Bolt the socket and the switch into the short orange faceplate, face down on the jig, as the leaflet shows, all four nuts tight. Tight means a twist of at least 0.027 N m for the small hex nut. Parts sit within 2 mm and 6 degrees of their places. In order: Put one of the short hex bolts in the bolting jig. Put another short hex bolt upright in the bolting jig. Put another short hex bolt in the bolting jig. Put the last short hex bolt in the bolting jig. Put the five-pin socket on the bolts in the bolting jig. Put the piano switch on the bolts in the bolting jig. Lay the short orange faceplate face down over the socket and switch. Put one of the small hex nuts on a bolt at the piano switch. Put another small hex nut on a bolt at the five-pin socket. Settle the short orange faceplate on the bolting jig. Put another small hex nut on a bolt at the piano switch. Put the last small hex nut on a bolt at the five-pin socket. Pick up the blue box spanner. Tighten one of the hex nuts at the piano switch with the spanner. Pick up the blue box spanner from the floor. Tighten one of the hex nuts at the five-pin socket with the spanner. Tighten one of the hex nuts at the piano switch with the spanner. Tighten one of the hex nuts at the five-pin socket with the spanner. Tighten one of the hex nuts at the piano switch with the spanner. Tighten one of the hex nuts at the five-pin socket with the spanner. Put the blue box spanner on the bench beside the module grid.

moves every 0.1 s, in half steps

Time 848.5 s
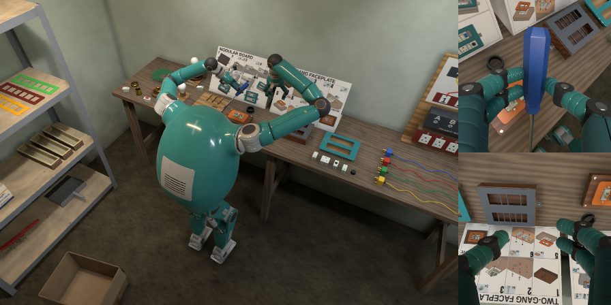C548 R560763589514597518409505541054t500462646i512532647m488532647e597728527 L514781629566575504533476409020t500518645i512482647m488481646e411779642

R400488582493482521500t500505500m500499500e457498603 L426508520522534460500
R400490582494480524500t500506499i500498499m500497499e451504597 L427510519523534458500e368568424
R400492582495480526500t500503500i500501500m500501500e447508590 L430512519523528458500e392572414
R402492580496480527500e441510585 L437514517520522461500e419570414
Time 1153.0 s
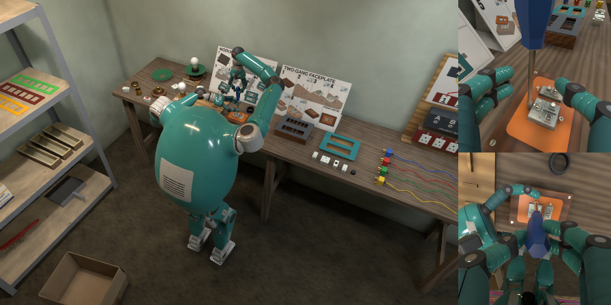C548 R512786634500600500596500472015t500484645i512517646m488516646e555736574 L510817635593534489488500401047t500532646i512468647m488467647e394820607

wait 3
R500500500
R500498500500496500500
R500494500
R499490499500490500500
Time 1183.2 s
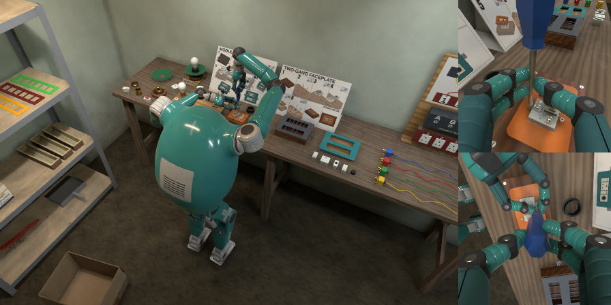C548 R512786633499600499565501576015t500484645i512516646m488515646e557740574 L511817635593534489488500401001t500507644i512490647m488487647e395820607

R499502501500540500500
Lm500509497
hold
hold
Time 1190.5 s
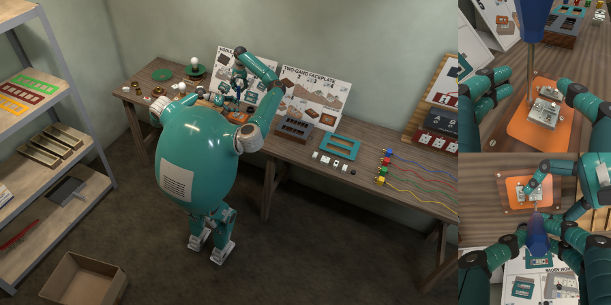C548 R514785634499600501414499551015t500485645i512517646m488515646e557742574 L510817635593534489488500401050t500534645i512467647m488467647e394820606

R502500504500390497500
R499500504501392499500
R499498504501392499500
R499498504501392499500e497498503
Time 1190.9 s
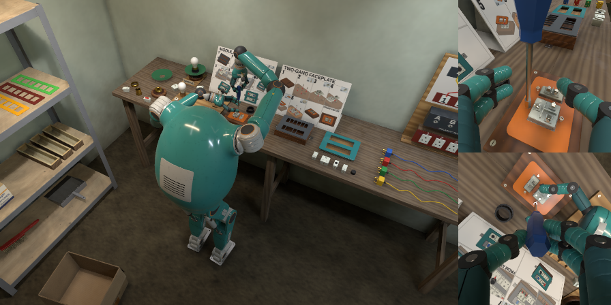C548 R514785635499600501404499472015t500485645i512517646m488515646e556743575 L510817635593534489488500401050t500534645i512467647m488467647e394820607

R497500503501390499500
R497500503501390499500
R496500502501390499500
R496500502500392497500e493498502
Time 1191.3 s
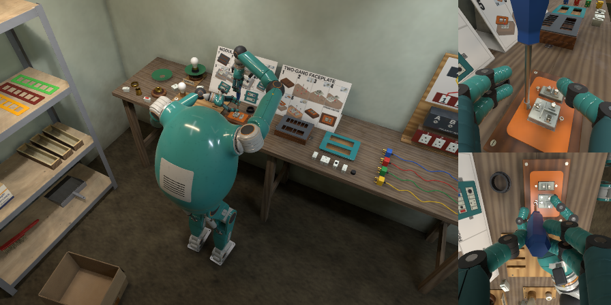C548 R513785636498600501465500406015t500485645i512517646m488515646e556743575 L510817636593534489488500401050t500534645i512467647m488467647e394820607

R494500500499392499500
R496500499500398500500
R499502499500436500500
hold
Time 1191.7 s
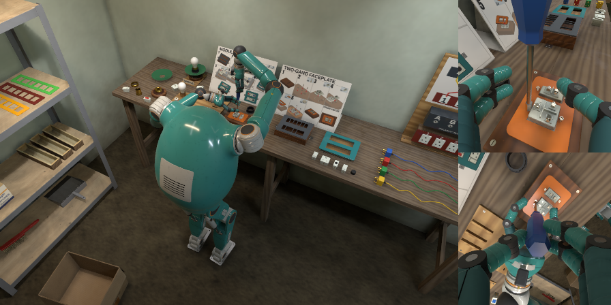C548 R512785636498600500523500403015t500485645i512517646m488515646e555743576 L510817635593534489488500401050t500534645i512467647m488467647e394820607

Rt500510496i500490497m500494498
Rt500508497i500491497m500496499
hold
R501500499501500499500
R503500500500498497500
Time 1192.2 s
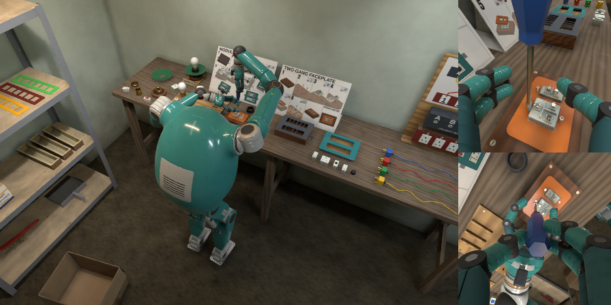C548 R513785635499600500523500403015t500485645i512517646m488516646e555743576 L510817635593534489488500401050t500534645i512467647m488467647e394820607

hold
R500502500
hold
hold
R500498500m500495498
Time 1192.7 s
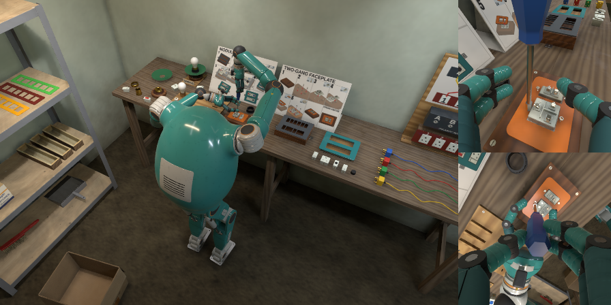C548 R513785635499600500523500403015t500485645i512517646m488516646e555743576 L510817635593534489488500401050t500534645i512467647m488467647e394820607

hold
hold
R500498500
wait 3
R500502500
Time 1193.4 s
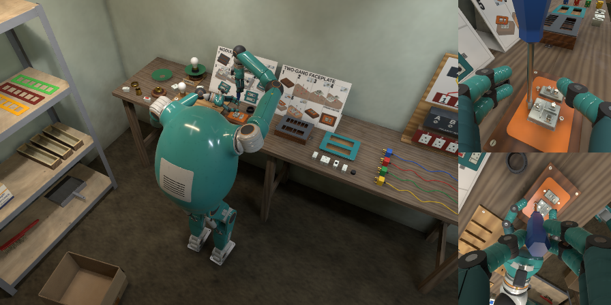C548 R513785635499600500523500403015t500485646i512517646m488515646e555743576 L510817635593534489488500401050t500534645i512467647m488467647e394820607

R500504500
R500506500
R500504500500506500500
R500502500500540500500
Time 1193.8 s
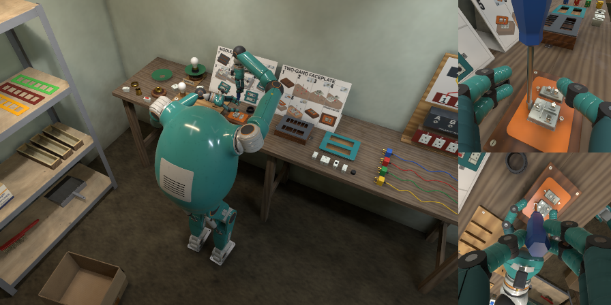C548 R513786636499600500522500402015t500485646i512517646m488515646e555744576 L510817635593534489488500401050t500534645i512467647m488467647e394820607

R503502500500578500500e501494499
R503502500499596501500
R503502500499598501500t500510496i500490496
R503502500499598501500t500511495i500489496m500494498
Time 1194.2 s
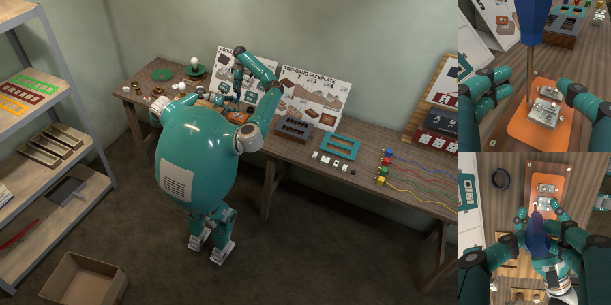C548 R513786636499600500458499409015t500485645i512517646m488515646e555743575 L510817635593534489488500401050t500534645i512467647m488467647e394820606

R503502497500592500500t500512495i500488496m500493498e506496497
R501502499500556500500
R500502500500520500500
Rt500510496i500489496m500495498
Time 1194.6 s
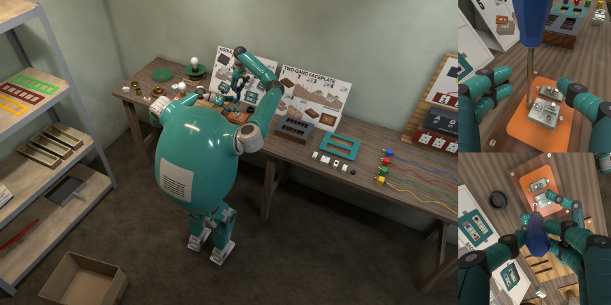C548 R514786635499600500424499435015t500485645i512517646m488515646e556743575 L510817635593534489488500401050t500534645i512467647m488467647e394820606

Rt500508497i500491497m500496499
Lt500496500i500505500m500504500
Lt500495500m500505500
Lt500495500i500505500m500505500
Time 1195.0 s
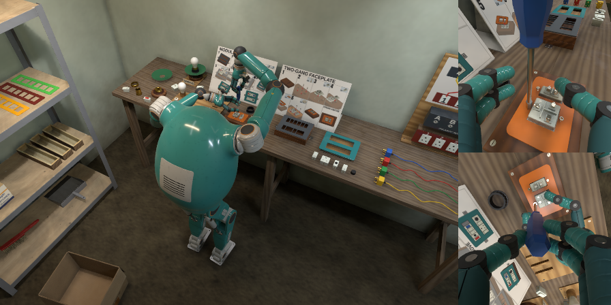C548 R514786635499600500424499436015t500485645i512517646m488516646e556743575 L510817635593534489488500401043t500530646i512471647m488471647e394820607

Lt500495500i500506500m500505500
Lt500495500i500506500m500505500
Lt500495500i500506500m500505500
Lt500495500i500506500m500505500
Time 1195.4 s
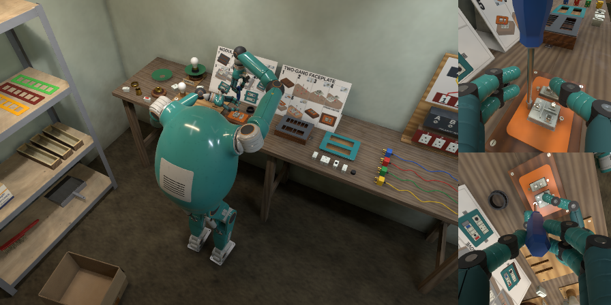C548 R514786635499600500424499435015t500485645i512517646m488516646e556743575 L510817635593534489488500401032t500525645i512476647m488475647e394820607

Lt500495500i500506500m500505500
Lt500495500i500506500m500505500
Lt500495500i500506500m500505500
Lt500495500i500506500m500505500
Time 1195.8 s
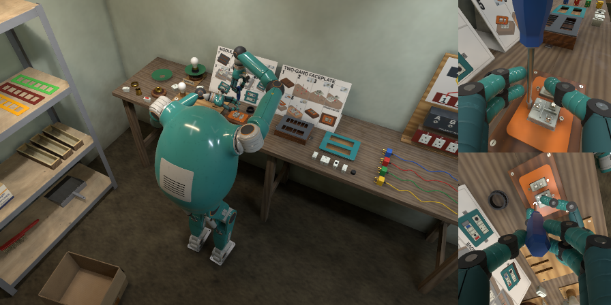C548 R514786635499600500424499435015t500485645i512517646m488516646e556743575 L510817635593534489488500401019t500519645i512484647m488482647e394820607

Lt500495500i500506500m500505500
Lt500495500i500506500m500505500
Lt500495500i500503500m500505500
Lt500495500i500501499m500506500
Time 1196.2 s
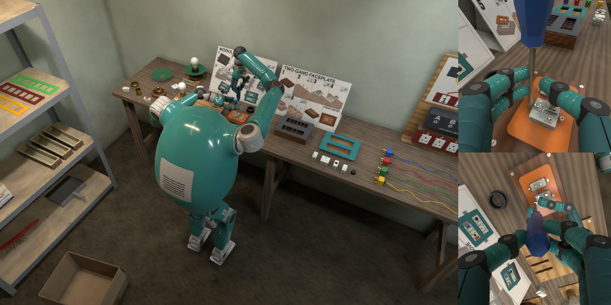C548 R514786635499600500424499435015t500485645i512517646m488516646e556743575 L510817636593534489488500401009t500513645i512487648m488486647e394820607

Lt500495500i500500499m500501500
Lt500495500
Lt500495500m500500499
Lt500499499i500503499m500504499
